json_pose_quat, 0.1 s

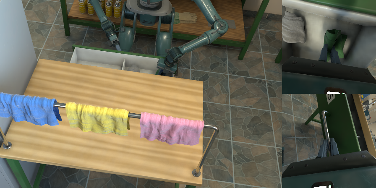R 283 -131 696, 68 57 -46, 56 0 83, 12. L 429 129 710, -1 -29 -96, 1 96 -29, 11. Base. Camera 1755 58 2210, -61 -2 -79, -11 99 7
{"right": {"position": [0.283, -0.131, 0.696], "rotation": [0.129, 0.496, 0.695, 0.504], "gripper": 0.012}, "left": {"position": [0.429, 0.129, 0.710], "rotation": [0.004, -0.006, -0.989, 0.149], "gripper": 0.011}, "base": [0.000, 0.000, 0.000]}

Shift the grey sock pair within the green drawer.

{"right": {"gripper": 0.000}, "left": {"position": [0.429, 0.123, 0.712], "rotation": [0.004, -0.006, -0.988, 0.152], "gripper": 0.006}}
